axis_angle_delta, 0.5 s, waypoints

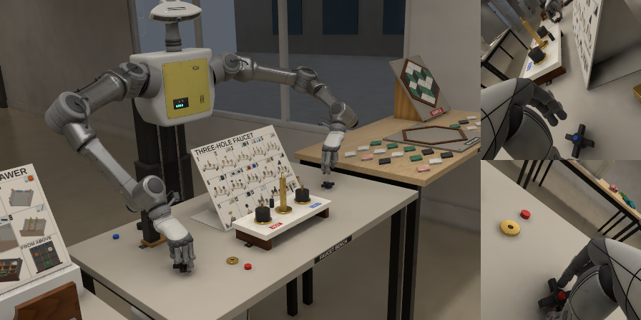R 638 -439 22, 0 0 -100, 100 2 0, 23, tips 14 24 134, 16 78 136, 7 47 80, -11 44 72. L 543 358 82, 0 0 -100, -37 93 0, 56, tips 13 -14 134, 26 -87 136, 7 -86 135, -11 -43 71. Base. Camera 1692 -1121 717, -72 63 -30, 67 74 -6

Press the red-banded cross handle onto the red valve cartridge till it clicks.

right position: 0.0 0.0 0.0; rotation: 1.00 0.03 -0.07 0.1; gripper: 2.3; thumb: 0.0 0.0 0.0; index: -0.1 0.0 0.0; middle: 0.0 0.0 0.0; ring: 0.0 0.0 0.0
left position: 0.0 0.0 0.0; gripper: 7.2; thumb: -0.4 2.4 -0.1; index: -0.9 -2.5 -0.1; middle: -0.1 4.0 -5.3; ring: 0.0 0.0 0.0
base: 0.0 0.0 0.0
